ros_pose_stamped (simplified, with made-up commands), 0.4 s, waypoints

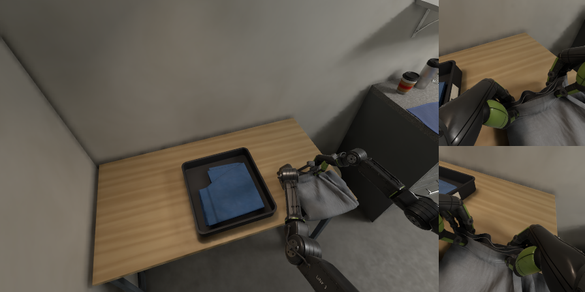R 671 -90 49, -12 42 -90, 99 2 -12, 3, tips 15 38 123, 25 55 126, 3 57 125, -14 60 123, -28 85 110. L 667 24 49, -12 -44 -89, -99 2 12, 4, tips 15 -39 124, 20 -58 127, 3 -58 126, -14 -60 123, -30 -60 111. Base. Camera 148 519 1029, 64 -16 -75, -28 -96 -4
right_pose: {position: {x: 0.6707, y: -0.0899, z: 0.0490}, orientation: {x: -0.693, y: -0.685, z: -0.110, w: 0.195}}
right_gripper: {position: 0.0033}
right_thumb: {thumb_x: 0.0150, thumb_y: 0.0378, thumb_z: 0.1232}
right_index: {index_x: 0.0247, index_y: 0.0548, index_z: 0.1262}
right_middle: {middle_x: 0.0033, middle_y: 0.0573, middle_z: 0.1255}
right_ring: {ring_x: -0.0135, ring_y: 0.0598, ring_z: 0.1229}
right_little: {little_x: -0.0280, little_y: 0.0846, little_z: 0.1104}
left_pose: {position: {x: 0.6670, y: 0.0237, z: 0.0492}, orientation: {x: 0.689, y: -0.686, z: 0.116, w: 0.204}}
left_gripper: {position: 0.0040}
left_thumb: {thumb_x: 0.0154, thumb_y: -0.0389, thumb_z: 0.1239}
left_index: {index_x: 0.0198, index_y: -0.0576, index_z: 0.1267}
left_middle: {middle_x: 0.0032, middle_y: -0.0582, middle_z: 0.1260}
left_ring: {ring_x: -0.0137, ring_y: -0.0597, ring_z: 0.1227}
left_little: {little_x: -0.0301, little_y: -0.0600, little_z: 0.1110}
base: {forward: 0.0000, left: 0.0000, turn_left: 0.000}

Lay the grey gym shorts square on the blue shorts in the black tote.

right_pose: {position: {x: 0.6791, y: -0.0895, z: 0.0506}, orientation: {x: -0.692, y: -0.687, z: -0.114, w: 0.189}}
right_gripper: {position: 0.0492}
right_thumb: {thumb_x: 0.0151, thumb_y: 0.0148, thumb_z: 0.1244}
right_index: {index_x: 0.0204, index_y: 0.0783, index_z: 0.1252}
right_middle: {middle_x: 0.0042, middle_y: 0.0786, middle_z: 0.1255}
right_ring: {ring_x: -0.0125, ring_y: 0.0785, ring_z: 0.1213}
right_little: {little_x: -0.0274, little_y: 0.0791, little_z: 0.1097}
left_pose: {position: {x: 0.6755, y: 0.0233, z: 0.0505}, orientation: {x: 0.687, y: -0.688, z: 0.123, w: 0.197}}
left_gripper: {position: 0.0489}
left_thumb: {thumb_x: 0.0153, thumb_y: -0.0151, thumb_z: 0.1242}
left_index: {index_x: 0.0213, index_y: -0.0790, index_z: 0.1251}
left_middle: {middle_x: 0.0039, middle_y: -0.0785, middle_z: 0.1253}
left_ring: {ring_x: -0.0122, ring_y: -0.0778, ring_z: 0.1211}
left_little: {little_x: -0.0271, little_y: -0.0803, little_z: 0.1094}
base: {forward: 0.0001, left: -0.0001, turn_left: 0.000}
